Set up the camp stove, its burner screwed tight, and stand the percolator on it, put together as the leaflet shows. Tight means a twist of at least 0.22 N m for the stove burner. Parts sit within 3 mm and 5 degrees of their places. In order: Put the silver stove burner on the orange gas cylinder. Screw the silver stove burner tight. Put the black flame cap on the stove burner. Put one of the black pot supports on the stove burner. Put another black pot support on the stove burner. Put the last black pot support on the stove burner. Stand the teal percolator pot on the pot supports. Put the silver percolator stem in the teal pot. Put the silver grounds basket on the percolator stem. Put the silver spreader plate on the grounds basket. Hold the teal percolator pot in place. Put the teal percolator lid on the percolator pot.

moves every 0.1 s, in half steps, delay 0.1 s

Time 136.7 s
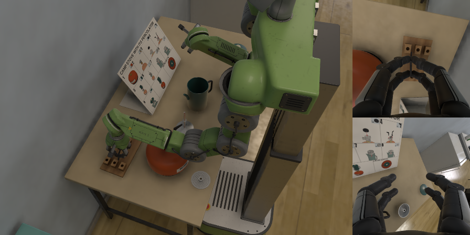C556 R511762540493567574560443557063t518461647i518540647m482539646r482461646e588741476 L429804417483598505403483517000t519505646i518492646m482493646r482506645e514756393

L498410493519458527500
L495410494521460526500
L495410494523460525500
L496412495526462525500
L496412495526464525500
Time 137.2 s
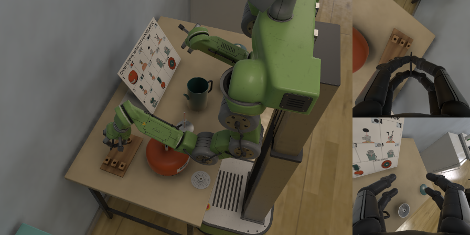C556 R511762540493567574560443557063t518461647i518540647m482539646r482461646e587742476 L427780416457589512412460475000t519505646i518492646m482493646r482506645e523756390

L496420495526468522500
L498432496525472519500
L500448497519480515500
L500466497513488510500
L501482498506494505500
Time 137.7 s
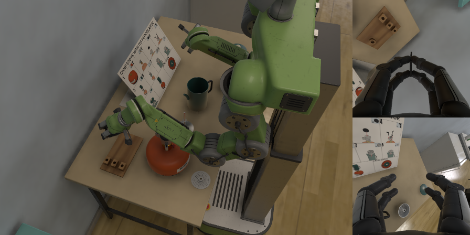C556 R511762540493567574560443557063t518461647i518540647m482539646r482461646e587742476 L426762415439578516428455447000t519505646i518492646m482493646r482506645e527755389

hold
hold
L500500500
hold
B495500498
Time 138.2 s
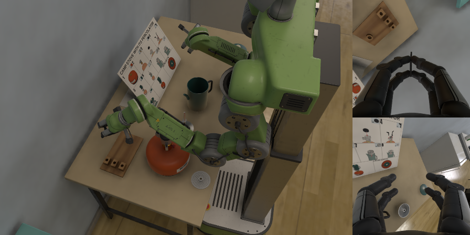C556 R511762540493567574560443557063t518461647i518540647m482539646r482461646e588742476 L425760415437576516430455444000t519505646i518492646m482493646r482506645e527755389

B485500495
B473500492
B463500489
B454500486
B446500483
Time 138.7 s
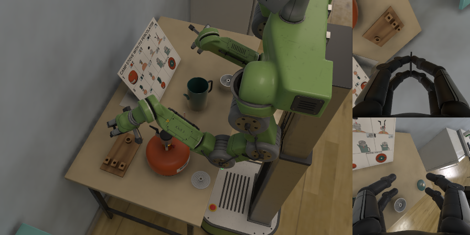C556 R530762538496567574562443555063t518461647i518540647m482539646r482461646e605741471 L440760416438576518429455447000t519505646i518492646m482493646r482506645e541755386

Lt499474483i500539471r500465476 B440500481
B437501480
B435501479
B435501479
B436500480
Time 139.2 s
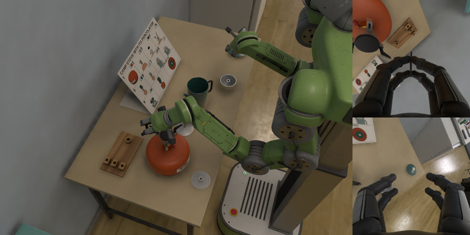C556 R570762531501567574565443550063t518461647i518540647m482539646r482461646e639741459 L472760416440576523425455452000t518506646i518492646m482493646r482506645e570755379

B439500481
B444500483
B451500485
B460500487
B470500490
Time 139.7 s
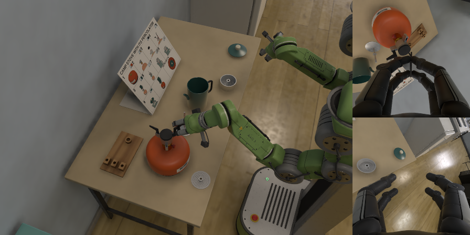C556 R605761523505567574569444546063t518461647i518540647m482539646r482461646e668742447 L499760414441576527422454457000t518506646i518492646m482493646r482506645e594755372

B481500494
B492500498
hold
hold
hold
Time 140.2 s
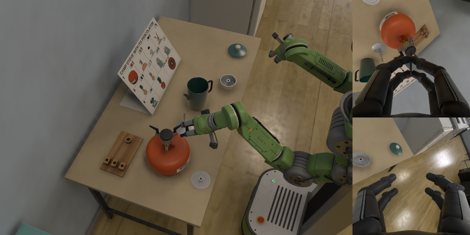C556 R609762522506567574569443545063t518461647i518540647m482539646r482461646e673742445 L502761414441576527422455458000t518506646i518492646m482493646r482506645e598755370

hold
hold
hold
hold
hold
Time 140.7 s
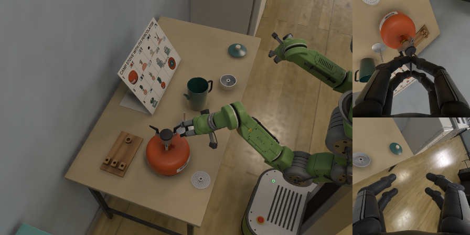C556 R610762521506567574569443545063t518461647i518540647m482539646r482461646e673742445 L503760414441576527422455458000t518506646i518492646m482493646r482506645e598755370

L496502499509486492500
L493502500516472482500
L488502499523456473500
L485504496530442467500
L482506497532434464500
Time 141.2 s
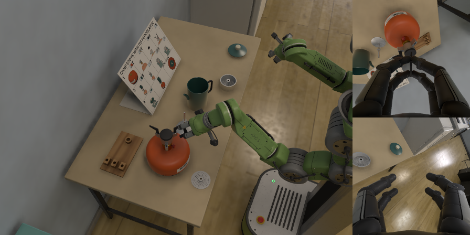C556 R610762522506567574569443545063t518461647i518540647m482539646r482461646e673742445 L500762414448582523433478429000t518506646i518492646m482493646r482506645e593751373

L482506497531428463500
L481504498528426463500
L481504498527424465500
L484506498524420468500
L484506498521420469500
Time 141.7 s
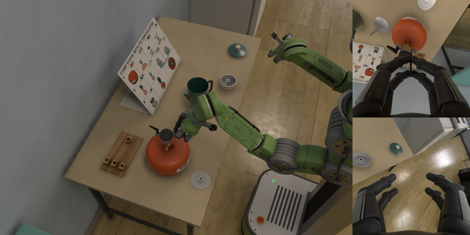C556 R609762522506567574569443545063t518461647i518540647m482539646r482461646e673742445 L495764413464592515494513401000t518506646i518492646m482493646r482506645e582741377

L484506498517418471500
L482506497515418471500
L481506498512416474500
L481504498508416476500
L482506497505414476500
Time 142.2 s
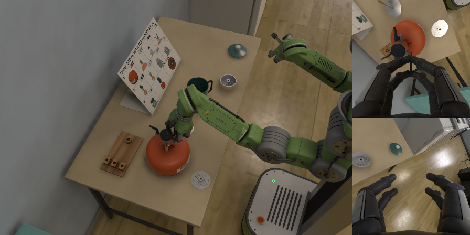C556 R610762522506567574569443545063t518461647i518540647m482539646r482461646e673741445 L491766412480598506561518423000t518506646i518492646m482493646r482506645e573731380

L482508497503414480500e455460516
L482510497501420483500e456466515
L484512498498426486500
L488518499497436488500
L494524498496450492500
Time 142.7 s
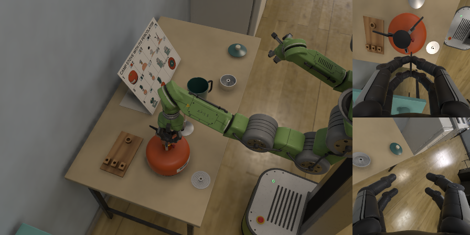C556 R610762522506567574569443545063t518461647i518540647m482539646r482461646e673740445 L487769412496600497599503485000t518506646i518492646m482493646r482506645e561720385

L497532498498472496500
L500540500500490500500t501474484i499540471r499465477
L501528498
hold
hold
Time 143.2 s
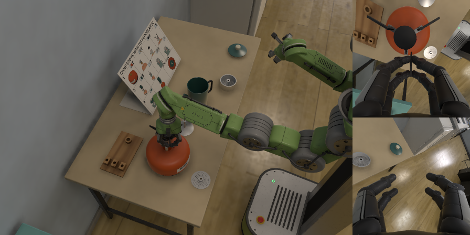C556 R610762522506567574569443545063t518461647i518540647m482539646r482461646e674741445 L486777411500600495600500503000t519506646i518492646m482493646r482506645e558720386

L503498500500500500500
hold
L500498500
L491498498
L484500498500500503500
L484506498
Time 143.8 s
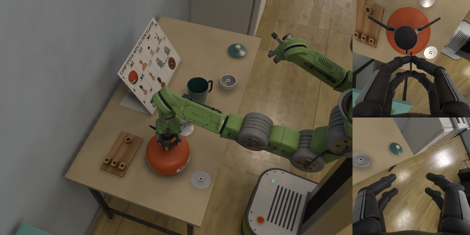C556 R610762522506567574569443545063t518461647i518540647m482539646r482461646e673741445 L484777411500600495600500503000t519506646i518492646m482493646r482506645e556720386

L489508502500502503500
L494504501
L500500500
hold
hold
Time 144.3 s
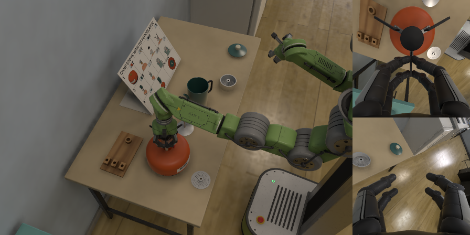C556 R609762522506567574569443545063t518461647i518540647m482539646r482461646e674741445 L482779412499600495600501502000t519506646i518492646m482493646r482506645e555720387

hold
hold
L503500500
L503504500502500501500
L501508498
L502510497
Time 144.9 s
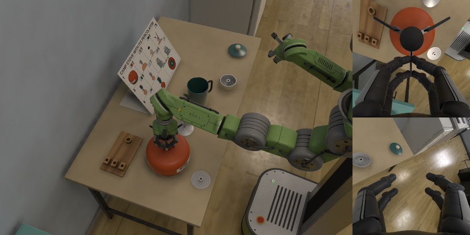C556 R610762522506567574569443545063t518461647i518540647m482539646r482461646e674741445 L482780412498600496600502502000t519506646i518492646m482493646r482506645e555721386

L503510500
L503512500
L503512500
L503510500
L502510501
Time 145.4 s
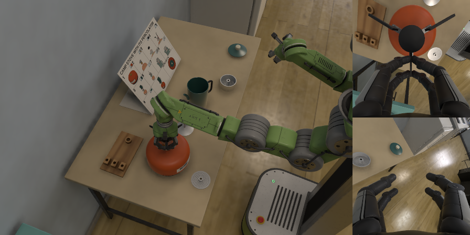C556 R609762522506567574569443545063t518461647i518540647m482539646r482461646e673741445 L482783411498600496600502502000t519506646i518492646m482493645r482506645e555722386

L502508501
L503506500
hold
hold
hold
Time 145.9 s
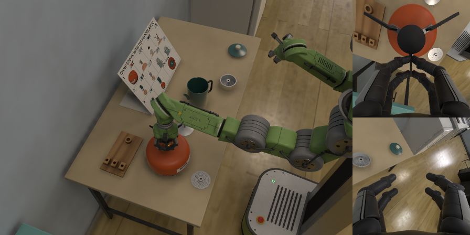C556 R610762522506567574569443545063t518461647i518540647m482539646r482461646e674741445 L482785411498600496600502502000t519506646i518493646m482493645r482506645e555723386

Lt500486493i500523488m500520489r500481490
Lt500499500i500501500m500501500r500499500
Lt500501500i500499500m500499500r500501500
Lt500501500i500499500m500499500r500501500
Lt500501499i500499499m500499499r500501499
Lt500502499i500498499m500498499r500502499
Lt500506499i500495499m500495500r500505500
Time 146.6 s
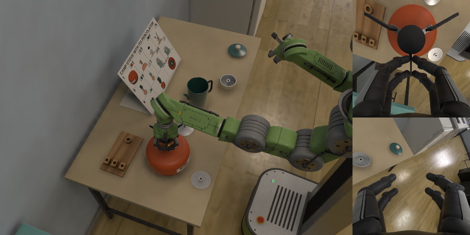C556 R610762522506567574569443545063t518461647i518540647m482539646r482461646e673741445 L482785412498600496600502502003t519509646i518489646m482490646r482509646e556723386

Lt500506500i500496500m500495501r500506501
Lm500497501r500504501
hold
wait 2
R485496496496496502500t500498500i500501500m500501500r500499500e487510508 L501472498500498500500
R465494493492492504500t500497500i500503500m500503500r500497500e472516514 L505448496499496502500t499501500i500499500m500498500r500502500
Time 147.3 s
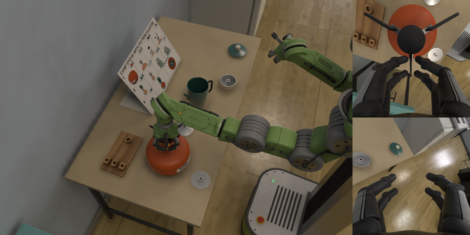C556 R609762522506567574569443546063t518461647i518540647m482539646r482461646e673741445 L482785411498600496600502502013t519515646i518486646m482486646r482514646e556722386

R444490490488486506500t500497500e454522521 L518442483495486506500
R427488487485480506500t500498500e443524525 L534456465492476511500t500503500i500497500m500497500r500503500
R414486485481476508500t500496500i500504500m500504500r500496500e435516529 L549468449489462517500
R408484483480474510500t500497500i500503500m500503500r500497500 L560478438486454522500t500503500i500496500m500497500r500503500
R405484483483474512500t500494500i500506500m500506500r500494500 L564482433486450525500t500503500m500497500r500503500
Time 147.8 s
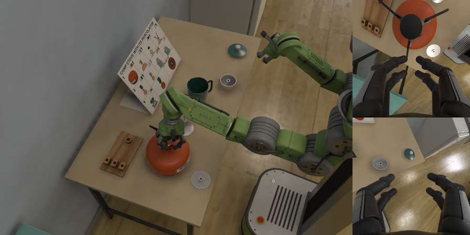C556 R590759518491576564563454563071t518456647i518544647m482543646r482457646e658745452 L489772403489599489596514524018t519518646i518483646m482483646r482517646e570724381

R402486483485472514500t500498500i500502500m500502500r500497500e468494513 L565484431488448529500t500503500i500496500m500497500r500503500e585544471
R401484482484470515500t500494500i500506500m500506500r500494500 L563484430490448530500t500503500i500496500m500496500r500504500
R401484482485472514500t500498500i500502500m500503500r500498500 L563484430491450531500t500503500
R401488485486472515500t500493500i500507500m500507500r500493500 L564484433493452532500t500503500i500496500m500496500r500504500
R401496485487470518500t500499500i500502500m500502500r500498500 L564486433493452535500t500503500m500497500r500503500
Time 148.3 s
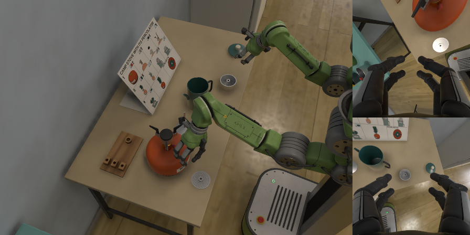C556 R563756513468582548549471582083t518450647i518549647m482549647r482451646e644741458 L505768385471591472569541560028t519522646i518478646m482478647r482522646e594733372

R404504485487468518500t500494500i500507500m500507500r500493500 L563484430497454538500t500504500i500496500m500496500r500504500
R406514484487466518500t500499500i500501500m500501500r500499500 L565484431498456539500
R412530486488466516500t500494500i500506500m500506500r500494500 L565486431500456540500t500504500i500496500m500496500r500504500
R421546488488468516500t500499500i500501500m500501500r500499500 L562486432501458541500
R434566490489468514500t500494500i500507500m500506500r500494500 L556486437503464540500t500503500i500497500m500496500r500504500
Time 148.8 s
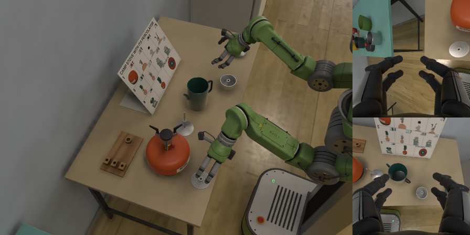C556 R537760509446581525525486596096t518444647i518556647m482556647r482444647e633742464 L521763367455578456522557579039t519527646i518473646m482473647r482527647e619737361

R449584494489468512500t500499500i500501500m500501500r500499500 L547488448502470534500t500503500i500497500
R467600497491470508500t500494500i500506500m500506500r500493500 L536494462502478524500
R478606499492474507500t500499500i500501500m500502500r500498500 L524496475501486516500t500501500
R486596499492478507500t500494500i500507500m500507500r500493500 L512498487
R488582499492482507500t500499500i500502500m500502500r500499500 L505498496499498502500
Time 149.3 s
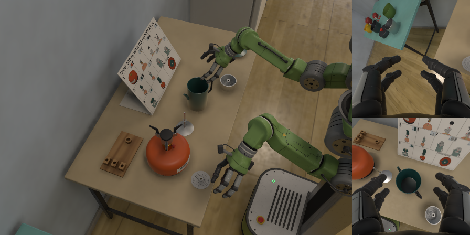C556 R525784507437578502499497600105t518439647i518560647m482561647r482439647e630748468 L530761356447567448492556582045t519531646i518470646m482470647r482530647e630740355

R493560500495486504500t500494500i500507500m500506500r500494500 L501500498
R497540500498492503500t500493500i500508500m500507500r500493500 L501500498
R500518500499496502500t500493500m500507500r500493500
R503506500
hold
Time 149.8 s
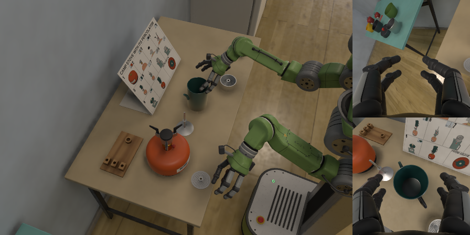C556 R523795507435576493490500599126t518429647i518571647m482571647r482429647e628750470 L531761356447567448491557582045t519531646i518470646m482470647r482530647e630740355

hold
R495526496500498500500
R489552494500496500500t500501500i500498500m500499500r500501500
R485558496t500504501i500496502m500495502r500505502
R487552498t500502500i500499500m500498500r500502500
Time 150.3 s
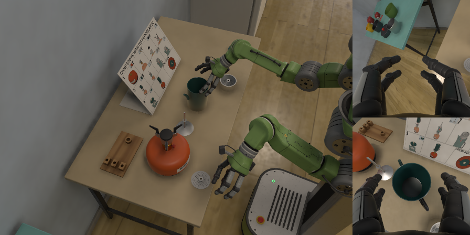C556 R521802506436576492488500599125t518430647i518570647m482571647r482430647e626751471 L531761356448567448491557582045t519531646i518470646m482470647r482530647e630740355

R490548497t500503501i500497501m500496501r500504501
R491542496t500508502i500487503m500487503r500513503
R494524498t500499499i500501499m500501499r500499499
Rt500501500i500498500m500498500r500503500
Rt500495498i500507497m500507497r500492497
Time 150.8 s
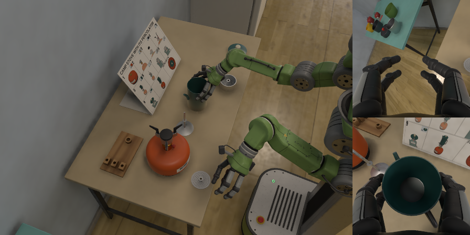C556 R518813506436576492488500599114t518434648i518564649m482563649r482437649e624752472 L531761356447567448491557582045t519531646i518470646m482470647r482530647e630740355

Rt500501499i500502498m500502498r500498498
Rt500506499i500497498m500496498r500504498
Rt500513500i500490500m500489500r500511500
Rt500512500i500489500m500488500r500512500
Rt500508500i500490500m500495500r500506500
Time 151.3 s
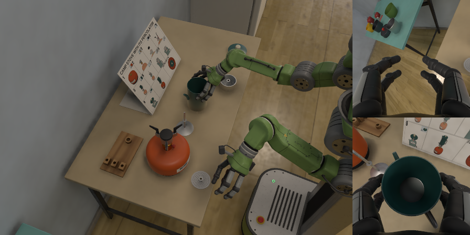C556 R518813506436576492488500599102t518442647i518561647m482559647r482441647e624752472 L531761356448567448491557582045t519531646i518470646m482470647r482530647e630740355

Rt500496500i500501500m500499500r500501500
Rt500505502i500484501m500481501r500518501
Rt500519501i500465499m500463498r500536498
Rt500531499i500451494m500450493r500550492
hold
Rm500451493
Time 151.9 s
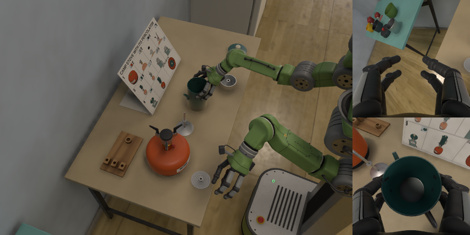C556 R518813506436576493488500599095t519445647i518556647m482556646r482445646e624752472 L531761356448567448491557582045t519531646i518470646m482470647r482530647e630740355

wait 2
R501476498
R500450497500498503500
R490430487500494503500
R484422475500490500500
R472406461500484500500
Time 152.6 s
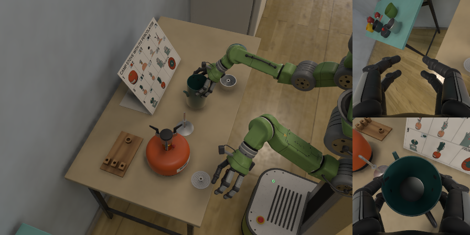C556 R517805505435576491486500599095t519445647i518556647m482556646r482445646e624751471 L530761356448567448491557582045t519531646i518470646m482470647r482530647e630740355

R462394451500480500500
R456388446499478502500
R456386446499478502500
R457386445500478500500
R458384446500478500500
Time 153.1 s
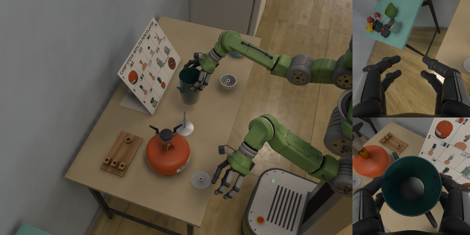C556 R507778492438576481470500595095t519445647i518556647m482556646r482445646e616741472 L530761356448567448491557582045t519531646i518470646m482470647r482530647e630740355

R458384446500478500500
R460386444500478500500
R462394448500480500500
R468408456500482500500
R477430467499486502500
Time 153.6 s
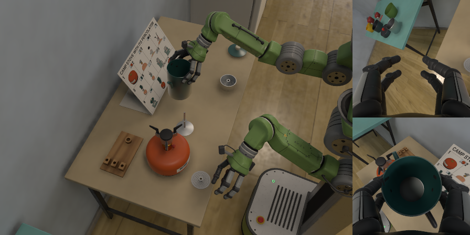C556 R495747476443576468451500587095t519445647i518556647m482556647r482445646e599722472 L530761356448567448491557582045t519531646i518470646m482470647r482530647e630740355

R486454479500490503500
R496476489
hold
hold
hold
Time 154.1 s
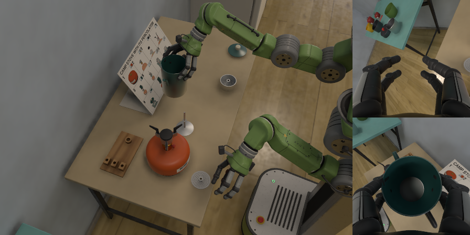C556 R492739472445576465445499584095t519445647i518556647m482556647r482445646e596718472 L531761356448567448491557582045t519531646i518470646m482470647r482530647e630740355

hold
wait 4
R499500474
R494506448
R490512430501500498500
R488514420
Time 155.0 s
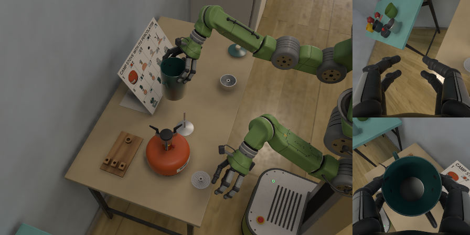C556 R491740466445576465445499584095t519445647i518556647m482556647r482445646e596719468 L531761356448567448491557582045t519531646i518470646m482470647r482530647e630740355

R485514414
R487514412498500499500
R487512415
R488514416
R489514419500500500500
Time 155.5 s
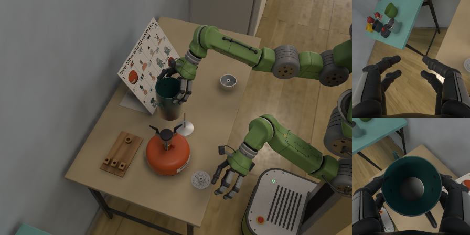C556 R486745445446577465446500584095t519445647i518556647m482556647r482445646e594720460 L530761356448567448491557582045t519531646i518470646m482470647r482530647e630740355

R489514422
R492512438
R496512459500500500500
R500514480
R503518492
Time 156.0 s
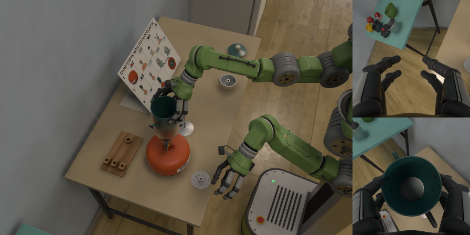C556 R483749427447577466446500584095t519445647i518556647m482556647r482445646e591720452 L530761355448567448491557582045t519531646i518470646m482470647r482530647e630740355

R504512501
hold
hold
hold
hold
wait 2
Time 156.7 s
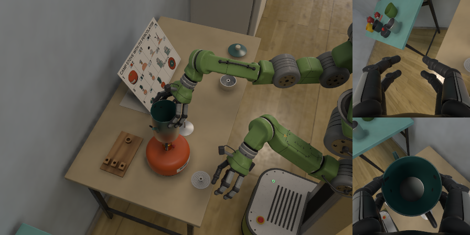C556 R483752426447577465446500584095t519445647i518556647m482556647r482445646e592721451 L530761356448567448491557582045t519531646i518470646m482470647r482530647e630740355

hold
R503496502
R503498502502502501500
R503502502
R503504502t499520501i501463498m501462497r501538497
Rt500507501i500487501m500487501r500513501
Rt500499500i500501500m500501500r500499500
Rt500499500i500501500m500501500r500499500
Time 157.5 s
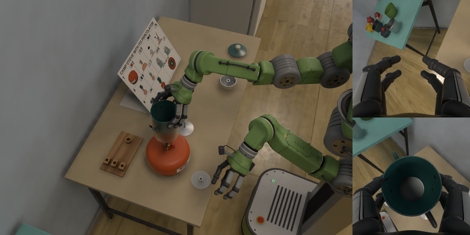C556 R483753426446577466446499584097t519444647i518557647m482557647r482444647e592722451 L530761356448567448491557582045t519531646i518470646m482470647r482530647e630740355

Rt500499500i500501500m500501500r500498500
Rt500499500i500501500m500501500r500498500
Rt500495500i500505500m500505500r500493500
Rt500489499i500511500m500510500r500490500
Rt500491499i500509500m500508500
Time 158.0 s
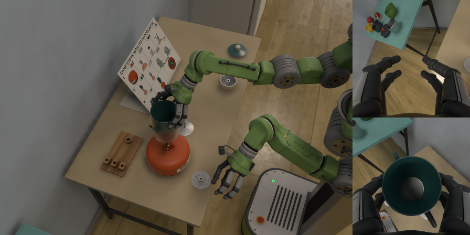C556 R483753426446577466446499584107t519439647i518562647m482561646r482439647e592722451 L530761356448567448491557582045t519531646i518470646m482470647r482530647e630740355

Rt500496500i500503500m500504500r500496500
hold
hold
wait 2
R509472504
R518446509
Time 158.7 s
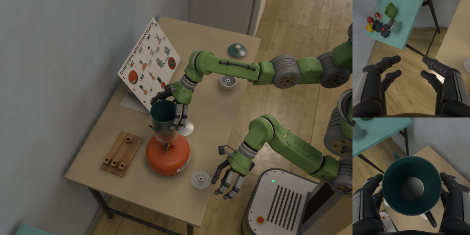C556 R483753426446577466446499584118t519433647i518567647m482568646r482433647e592721451 L530761356448567448491557582045t519531646i518470646m482470647r482530647e630740355

R522432511
R525434514t500501499i500499499m500498500r500501500
R532436517t500504500i500495501m500494501r500506501
R541446521500502497500t500502500i500499500m500498500r500502500
R561466526501506496500t500504500i500496500m500496500r500504500
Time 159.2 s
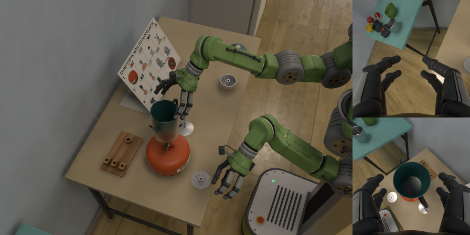C556 R489736430446577467447499585114t519435647i518565647m482564647r482435647e596716453 L530761356448567448491557582045t519531646i518470646m482470647r482530647e630740355

R575488530501508496500t500504501i500493501m500492501r500507501
R577504534501510496500t500515502i500477502m500476502r500523502
R571510536501510496500t500501500i500498500m500497500r500502500
R555524534499510494500t500503499i500500499m500499499r500500499
R537538533500510493500t500504498i500502498m500501498r500498498
